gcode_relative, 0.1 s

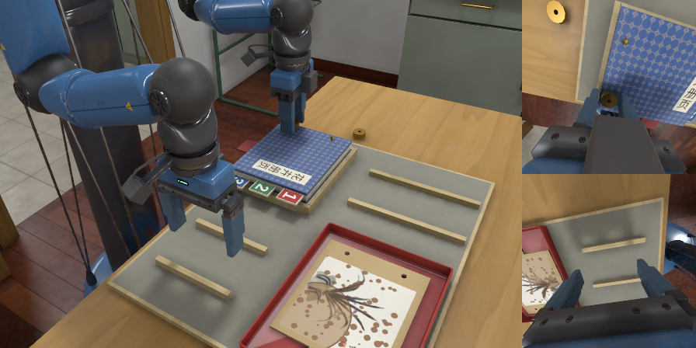R 399 -241 92, 1 0 -100, -100 -2 -1, 93. L 332 128 66, 1 0 -100, 7 -100 0, 37. Base. Camera 747 -600 558, -45 66 -60, 84 54 -4

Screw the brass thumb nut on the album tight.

T2 G91 G1 X0.0 Y0.0 Z0.0 A0.1 B0.0 C12.1 S37.4
